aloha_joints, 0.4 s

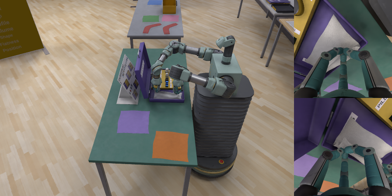R joints 99 18 -110 85 -106 88 38, 544 -76 91, 0 0 -100, -100 0 0, 0, tips 0 0 146, 11 7 138, -3 8 148. L joints 108 -4 -117 108 -99 69 -114, 363 -76 78, 0 0 -100, -94 34 0, 0, tips 0 9 146, 6 -2 148, -9 -3 146. Torso joints 332. Base. Camera 475 1464 1354, 8 -75 -66, -100 -7 -4
[1.886, -0.066, -2.035, 1.887, -1.728, 1.203, -1.989, 0.00, 0.000, 0.009, 0.146, 0.006, -0.002, 0.148, -0.009, -0.003, 0.146, 1.724, 0.317, -1.912, 1.478, -1.846, 1.537, 0.659, 0.00, 0.000, 0.000, 0.146, 0.011, 0.007, 0.138, -0.003, 0.008, 0.148, 0.332, 0.000, 0.000, 0.000]

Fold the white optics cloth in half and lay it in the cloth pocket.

[1.859, -0.112, -2.040, 1.848, -1.738, 1.197, -1.971, 0.28, 0.000, -0.018, 0.126, -0.030, 0.018, 0.111, 0.027, 0.016, 0.114, 1.705, 0.374, -1.927, 1.521, -1.867, 1.509, 0.660, 0.20, 0.000, 0.028, 0.123, -0.002, -0.001, 0.131, 0.032, -0.019, 0.111, 0.332, 0.000, 0.000, 0.000]
